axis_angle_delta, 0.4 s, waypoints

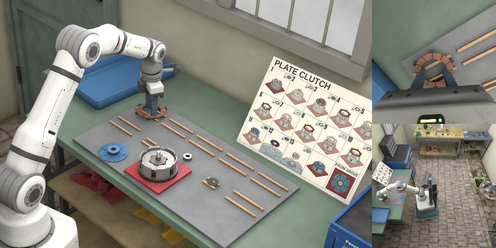R 662 -42 32, 0 0 -100, -64 -77 0, 43. Base. Camera -766 -903 1176, 72 37 -59, 48 -87 5

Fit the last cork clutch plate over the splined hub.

position: 0.0 0.0 2.1; rotation: 0.27 -0.95 0.17 0.1; gripper: 4.6
base: 0.0 0.0 0.0
